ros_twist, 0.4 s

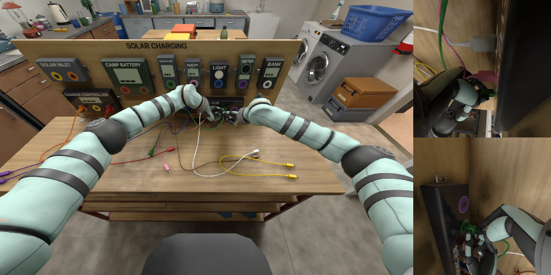R 630 -83 91, 70 70 -13, -1 -18 -98, 0, tips 10 33 104, 13 47 106, 5 37 53. L 648 -73 92, 56 -81 -19, 47 12 87, 0, tips 10 -34 103, 15 -51 105, 6 -38 53. Base. Head 0 42. Camera 136 -1 504, 65 0 -76, 0 -100 0

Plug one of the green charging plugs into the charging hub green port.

right_twist: {linear: {x: 0.004, y: -0.004, z: -0.006}, angular: {x: 0.00, y: 0.00, z: 0.00}}
right_gripper: {position: 0.000}
right_thumb: {thumb_x: 0.000, thumb_y: 0.000, thumb_z: 0.000}
right_index: {index_x: 0.000, index_y: 0.000, index_z: 0.000}
right_middle: {middle_x: 0.000, middle_y: 0.000, middle_z: 0.000}
left_twist: {linear: {x: 0.001, y: -0.001, z: -0.001}, angular: {x: 0.01, y: 0.00, z: -0.01}}
left_gripper: {position: 0.000}
left_thumb: {thumb_x: 0.000, thumb_y: 0.000, thumb_z: 0.000}
left_index: {index_x: 0.000, index_y: 0.000, index_z: 0.000}
left_middle: {middle_x: 0.000, middle_y: 0.000, middle_z: 0.000}
cmd_vel: {linear: {x: 0.000, y: 0.000}, angular: {z: 0.000}}
head: {pan: 0.00, tilt: 0.00}
